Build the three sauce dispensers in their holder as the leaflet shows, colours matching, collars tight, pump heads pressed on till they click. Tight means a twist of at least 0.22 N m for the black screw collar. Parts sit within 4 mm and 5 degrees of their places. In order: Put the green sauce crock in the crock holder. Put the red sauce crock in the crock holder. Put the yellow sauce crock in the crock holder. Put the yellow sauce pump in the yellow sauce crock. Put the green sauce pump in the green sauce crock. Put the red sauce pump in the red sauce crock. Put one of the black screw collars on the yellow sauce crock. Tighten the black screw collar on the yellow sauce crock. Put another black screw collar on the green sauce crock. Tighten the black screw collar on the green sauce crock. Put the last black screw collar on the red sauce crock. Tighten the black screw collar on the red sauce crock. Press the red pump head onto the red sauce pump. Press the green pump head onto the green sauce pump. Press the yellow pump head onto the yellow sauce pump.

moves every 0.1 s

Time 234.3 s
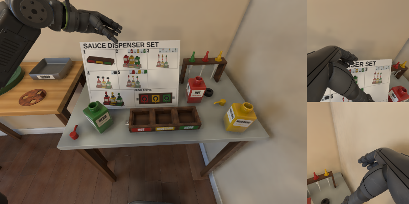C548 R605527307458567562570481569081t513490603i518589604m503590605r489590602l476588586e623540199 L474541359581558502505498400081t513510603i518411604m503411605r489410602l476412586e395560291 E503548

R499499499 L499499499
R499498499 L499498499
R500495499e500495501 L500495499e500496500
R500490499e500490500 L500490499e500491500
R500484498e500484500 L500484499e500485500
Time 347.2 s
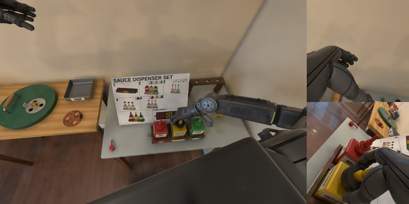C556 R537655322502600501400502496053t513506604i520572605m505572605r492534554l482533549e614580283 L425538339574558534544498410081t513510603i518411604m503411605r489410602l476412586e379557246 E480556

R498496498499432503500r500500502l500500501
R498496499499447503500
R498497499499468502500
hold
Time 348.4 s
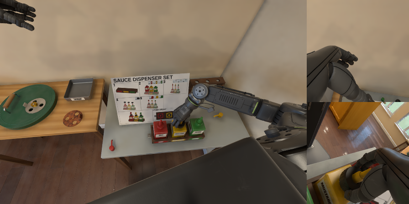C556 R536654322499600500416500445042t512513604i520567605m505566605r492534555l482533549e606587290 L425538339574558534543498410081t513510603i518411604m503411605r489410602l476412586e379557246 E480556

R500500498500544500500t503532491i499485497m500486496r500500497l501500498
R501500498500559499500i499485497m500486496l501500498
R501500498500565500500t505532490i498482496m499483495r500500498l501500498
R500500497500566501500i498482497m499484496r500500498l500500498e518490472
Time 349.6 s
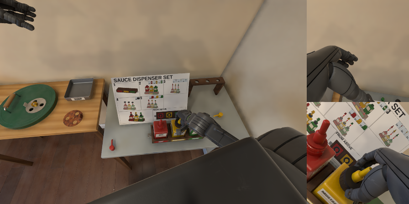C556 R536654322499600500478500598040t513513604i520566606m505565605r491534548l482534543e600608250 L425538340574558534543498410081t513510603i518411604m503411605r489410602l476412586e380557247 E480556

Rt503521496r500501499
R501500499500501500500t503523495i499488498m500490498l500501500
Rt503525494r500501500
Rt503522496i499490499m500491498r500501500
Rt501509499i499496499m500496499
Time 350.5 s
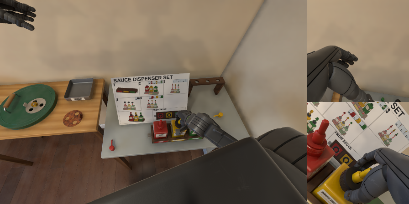C556 R536654322500600500477500597044t512510604i520568605m505566605r492535547l481534543e599608249 L425538339574558534543498410081t513510603i518411604m503411605r489410602l476412586e379557246 E480556

R500500499500459500500t501495500i500504500m500504500
R499499499500443500500t501495500i500504500m501506500r500500502l501499502
R501499499500436501500t500497500r500499505l501499504
R503499499500435501500m501502500r500499504
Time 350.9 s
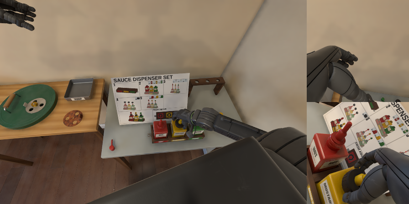C556 R535655321501600500429500571054t513506605i520572605m505572605r492534549l482534545e612592266 L425538339574558534544498410081t513510603i518411604m503411605r489410602l476412586e379557246 E480556

R506499501500436500500t500501500
R506498503500437500500r500500502l500500501
R504497502500436501500l500500501
R500496500499434502500r500500502l500500501
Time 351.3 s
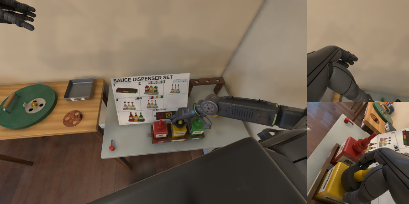C556 R537655322502600500400502505053t513506605i520572605m506572605r492534553l482533547e614579284 L425538339574558534544498410081t513510603i518411604m503411605r489410602l476412586e379557246 E480556

R498496498499433503500r500500502l500500501
R498497499499447502500l500500501
R498497499499468502500r500500502l500500501
R499498499l500500501
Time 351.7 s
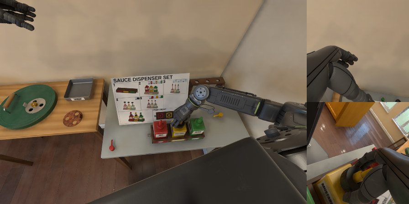C556 R536655322500600501416500445053t513506605i520572605m506572605r492534555l482533548e606586290 L425538339574558534544498410081t513510603i518411604m503411605r489410602l476412586e379557246 E480556

Rl500500501
hold
Rl501500501
Rt500504500i500496500m500496500
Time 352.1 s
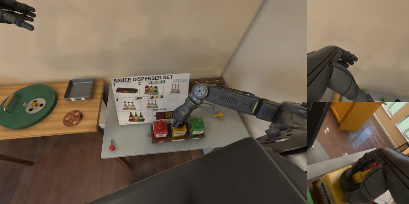C556 R536654322499600500418499442053t513506605i520572605m506572605r492534556l482533549e606586291 L425538339574558534543498410081t513510603i518411604m503411605r489410602l476412586e379557246 E480556

Rt500509500i500491500m500491500
R500500499500501499500t500505500i500498500m500498500
R500500499t501516498i500493499m499493499r500500498l500500499
R500500499500508500500t502527494i499489498m499490497l500500498
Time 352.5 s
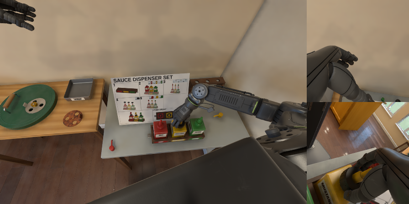C556 R536654322500600500418500443044t513511605i520567605m505567605r492534555l483533550e606586291 L425538339574558534543498410081t513510603i518411604m503411605r489410602l476412586e379557246 E480556

R500500499500527500500t502532491i499485497m499486496r500500497
R500500499500547500500m500486496l500500498
R501500499500561500500t503532490i498482496m500483495r500500498l500500498
R500500499501566500500r500500498e522481476
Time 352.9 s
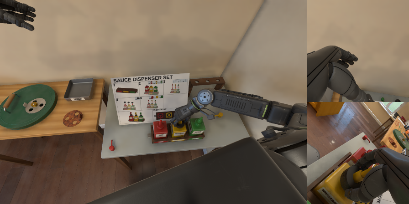C556 R536655322501600500402501483040t513514604i520566605m505566605r492533553l482533547e611581286 L425538339574558534543498410081t513510603i518411604m503411605r489410602l476412586e379557246 E480556

R499500498500566501500t503531491i498483497m500484496r500500498l500500498e516496469
R498500498501564502500t502529492i498484497m500485496r500500498
R498500498501565502500t502527493i498486498m500486497r500500498l500501498e495545440
R499500499501567501500t503525494i499488498m499489497r500500498
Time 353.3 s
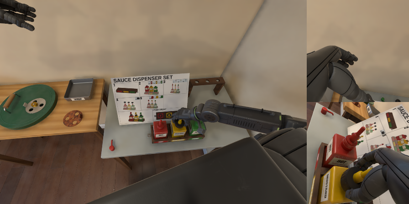C556 R535655321500600499416501554040t510513604i520565605m506566605r492533550l482534545e615584274 L425539339574558534543498410081t513510603i518411604m503411605r489410602l476412586e379557246 E480556

R502500500501570500500t505522495i499490499m499490498r500501498l500501498
R503500500501566499500t506521496i499491499
R503500500501547499500t505520496m500491498
Rm500490498r499501499l500501499
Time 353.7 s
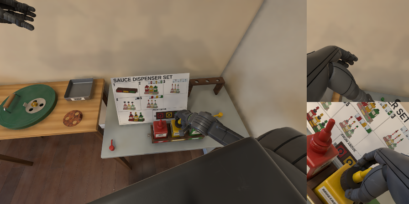C556 R536655322498600499472500596041t512513604i520566605m505566605r492534548l482535543e601606251 L425538340574558534543498410081t513510603i518411604m503411605r489410602l476412586e379557247 E480556

Rt503522495i498489498
Rt503524495i498488498m500488497
R501499499500501499500t503522495i499489498m500490497r500501499
Rt503519497i499490499m500491498
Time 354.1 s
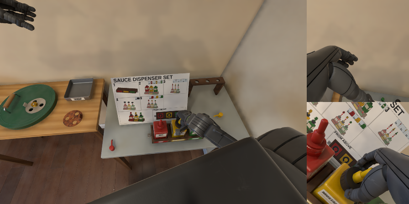C556 R536655322499600500479500598040t513513604i520566605m505566605r491535547l482536543e598609249 L425538339574558534543498410081t513510603i518411604m503411605r489410602l476412586e379557246 E480556

R500499499r500501499
Rt502518497i499491499
Rt501509499i500496499m500496499
R500500499500499500500t500501500i501500500m500501500
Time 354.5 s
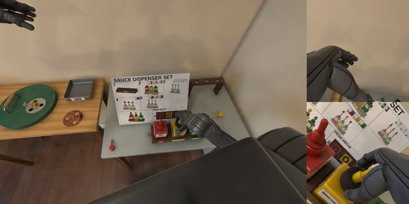C556 R536655322500600500480500598042t513512605i520566605m505566605r491536547l482536543e598609249 L425538339574558534543498410081t513510603i518411604m503411605r489410602l476412586e379557246 E480556

R500500499500498500500t500499500i500501500
R500499499500497500500t500499500i500502500m500502500
R500499499500483500500t500499500i500502500m500502500
R500500499500463500500t500497500i500503500m500503500
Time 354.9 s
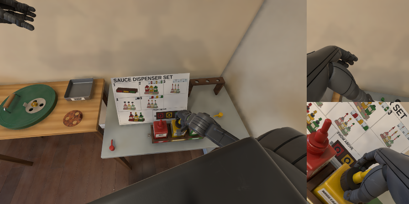C556 R536655322500600500470500595046t513510605i520568605m505568605r491536547l482536543e600607250 L425538339574558534543498410081t513510603i518411604m503411605r489410602l476412586e379557246 E480556

R500500499500445500500t500494499i500504500m500505500r500499504l500499501
R500500499500436501500t500496500m500503500r500499503l501498503
R502499499500435501500t500498500r500498506l501498505
R505499501500436501500r500499503l500499503
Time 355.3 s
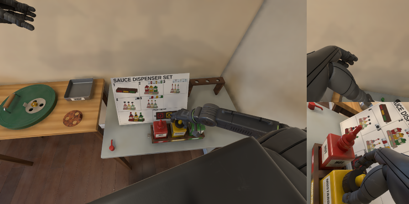C556 R534655321501600500414501551054t513505605i520572605m505572605r492534551l482533546e614587271 L425538339574558534544498410081t513510603i518411604m503411605r489410602l476412586e379557246 E480556

R507498502500437500500t500501500
R505497502500436501500r500500502l500500501
R501496500499434502500r500500503
R498496499499432503500r500500502l500500501
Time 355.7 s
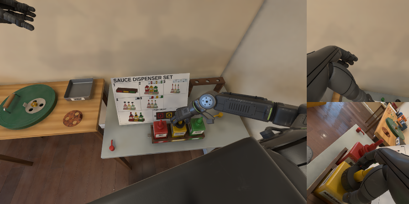C556 R537655322502600501402502480053t513506605i520572605m505572605r492534554l482533548e612580285 L425538339574558534544498410081t513510603i518411604m503411605r489410602l476412586e379557246 E480556

R498497499499443502500m501500500r500500502l500500501
R499498500499464502500l500500501
Rl500500501
Rl501500501
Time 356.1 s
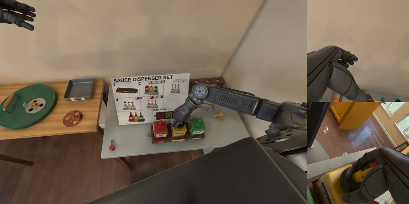C556 R536655322499600500418499443053t513506605i520572605m506572605r492534555l482533549e606586290 L425538339574558534543498410081t513510603i518411604m503411605r489410602l476412586e379557246 E480556

R500499498
hold
Rt500503500i500497500m500497500l500500501
Rt500508500i500492500m500495500
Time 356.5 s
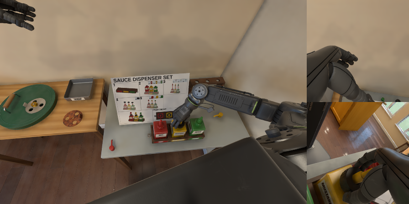C556 R536655322499600500418499443051t513507605i520570605m506571605r492534556l482533550e605586291 L425538339574558534543498410081t513510603i518411604m503411605r489410602l476412586e379557246 E480556

Rt500510500i500495500
R500499499500501500500t500505500i500495500m500495500
R500499499500505500500t500499500i499500500m500495500
R500500498500523499500t500504500i499497500m500498500
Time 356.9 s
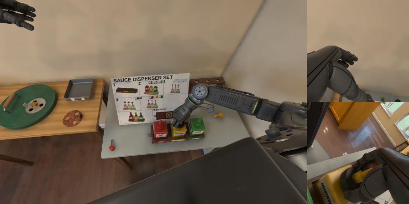C556 R536655322499600500416499445044t513510605i520567606m506566605r492534556l482533550e606586291 L425538339574558534543498410081t513510603i518411604m503411605r489410602l476412586e379557246 E480556

R501500499500543499500t501518497i499491499m499493498r500500498l500500498
R501500499500559499500t502531492i499485497m499488496
R502500499501566500500t503534490i499484497m499486496r500500497l501500498e524477477
R500500498501567501500t503533489i498482496m500483495l501500498e518494468
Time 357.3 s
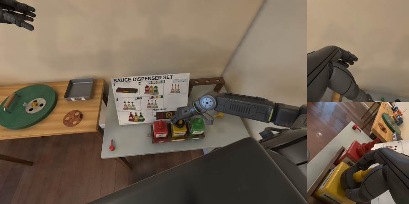C556 R537655322502600500400502507040t512514604i521566605m505566605r492534553l482533548e613580285 L425538339574558534543498410081t513510603i518411604m503411605r489410602l476412586e379557246 E480556

R498499497501567502500t503532490i498481496r500500498e509519453
R497499498501567502500t503531490i498482496r500500498l500500498
R499500499501569502500t505529492i498484497m499485496r500500498l500500498
R502500500502570501500t507527493i498487498m499487497r500500498
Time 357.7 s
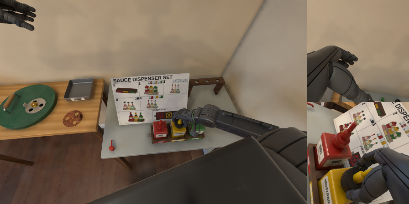C556 R535655321499600499433501574040t510512604i521564605m505566605r492533551l482533546e613590267 L425538339574559534543498410081t513510603i518411604m503411605r489410602l476412586e379557246 E480556

R503499500501568500500t507524495i498489498m499489498r500500498l500501498
R502499499501549499500t506522496i498490499m500490498r500500498
R501499499501528499500t504520496r500501498l500501498
Ri499490498m500491498
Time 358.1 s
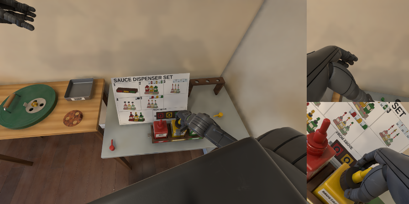C556 R536655322499600500478500598041t513512604i520566606m505566605r492534549l482535544e599609249 L425538340574558534543498410081t513510603i518411604m503411605r489410602l476412586e380557247 E480556

Rt502519497r500501499l500501499
Rt502521496i499489498m500490498r500501499
Rt502524495i499488498m500489497
Rt502519497i499491499m500492498
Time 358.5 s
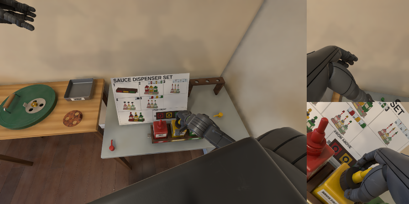C556 R536655322500600500480500598040t513512605i520565605m505566605r492535548l482535543e597609247 L425538339574558534543498410081t513510603i518411604m503411605r489410602l476412586e379557246 E480556

Rt501506500i500497500m500497500
R500499499500499500500t500499500i500501500m500501500r500499500
R500499499500498500500t500498500i500501500m500501500
R500500499500493500500t500498500i500502500m500502500
